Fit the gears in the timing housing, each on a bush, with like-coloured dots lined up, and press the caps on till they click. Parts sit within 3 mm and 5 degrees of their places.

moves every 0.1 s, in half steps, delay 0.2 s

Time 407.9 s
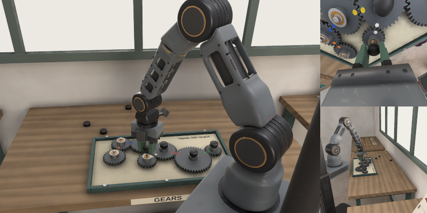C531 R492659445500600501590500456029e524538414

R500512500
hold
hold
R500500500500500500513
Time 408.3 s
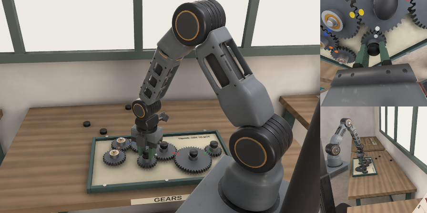C531 R491664445500600501589500455029e522540416

hold
hold
hold
hold
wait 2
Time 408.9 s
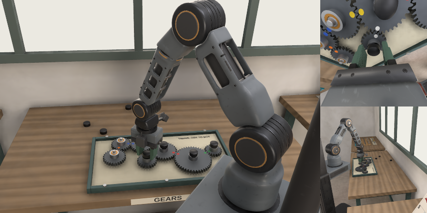C531 R491664445500600501590500455042e522540416

hold
R500484500498500500500
R500470498498502501460
R500474500500502502460
R500490500500500500460
R498500501500500500464
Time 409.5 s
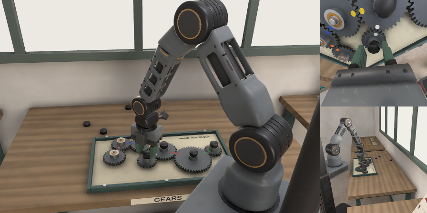C531 R491661445500600501589500455042e524538414

hold
R500500500500500500500
hold
hold
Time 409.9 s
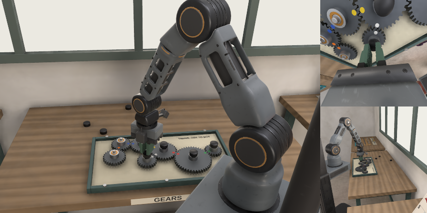C531 R491660445500600501589500455009e524538414

hold
R500506500
R500514500
R500520500
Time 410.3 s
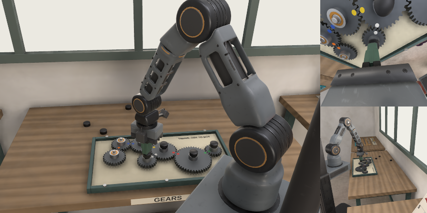C531 R491660445500600501589500455000e524538414

R500520500
R500526500
R500530500
R500532500
